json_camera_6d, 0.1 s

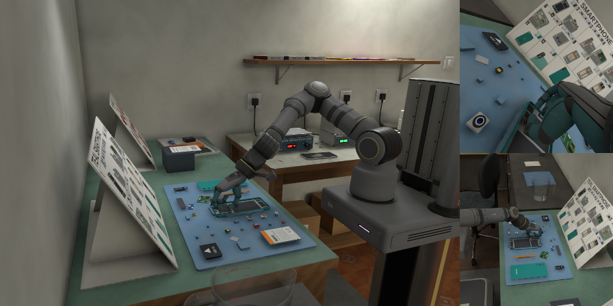R -15 162 933, -12 96 26, -94 -2 -35, 6, tips 14 26 90, 15 52 91, 5 37 62. Base. Camera 452, 1 -95 -30
{"arm": {"position": [-0.015, 0.162, 0.933], "rotation": [0.331, 0.282, -0.900, -0.936, -0.021, -0.351], "gripper": 0.006, "thumb": [0.014, 0.026, 0.090], "index": [0.015, 0.052, 0.091], "middle": [0.005, 0.037, 0.062]}, "base": [0.000, 0.000, 0.000]}

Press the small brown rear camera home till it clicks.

{"arm": {"position": [-0.015, 0.171, 0.934], "rotation": [0.332, 0.281, -0.901, -0.936, -0.021, -0.351], "gripper": 0.006, "thumb": [0.014, 0.026, 0.090], "index": [0.015, 0.052, 0.091], "middle": [0.005, 0.037, 0.062]}, "base": [0.000, 0.000, 0.000]}
